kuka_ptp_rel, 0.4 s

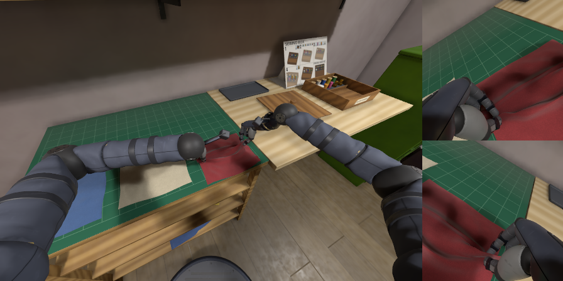R joints 64 43 -66 90 75 -59 16, 599 -145 825, -14 18 -97, 87 50 -3, 0, tips 16 40 123, 17 55 124, 7 45 63, -10 43 56, -22 42 51. L joints 71 28 -84 115 38 -93 107, 506 33 825, 3 -21 -98, -94 -33 4, 0, tips 16 -40 123, 17 -54 124, 7 -45 63, -10 -43 56, -22 -42 51. Torso joints 592. Base. Head 0 45. Camera 131 0 1305, 71 0 -71, 0 -100 0

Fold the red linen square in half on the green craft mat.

R: PTP_REL {A1 0.78, A2 0.08, A3 0.39, A4 0.28, A5 0.44, A6 -0.99, A7 0.23}
R: SET_thumb({thumb_x -0.4, thumb_y 1.0, thumb_z -0.5})
L: PTP_REL {A1 0.79, A2 -0.01, A3 0.95, A4 0.35, A5 1.16, A6 -0.90, A7 -0.43}
